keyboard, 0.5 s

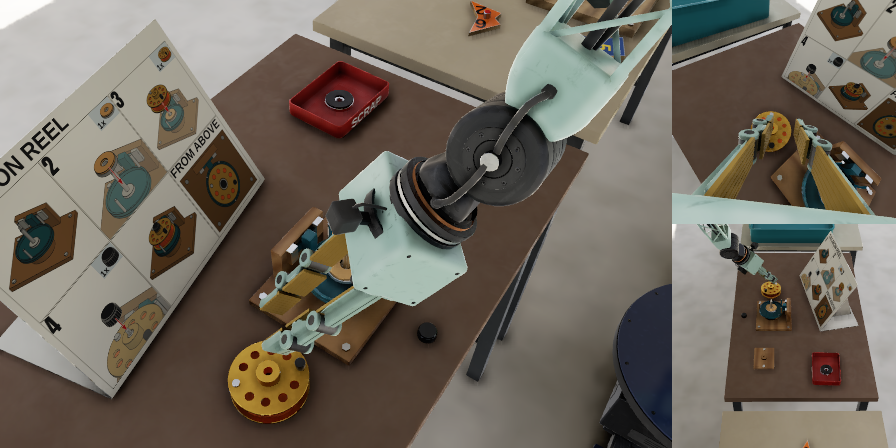R -56 637 394, -61 80 -2, -12 -7 99, 41. Camera 760, 1 76 65, 100 -1 0

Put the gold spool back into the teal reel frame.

> a13 f30 s21 k4 e12 j7
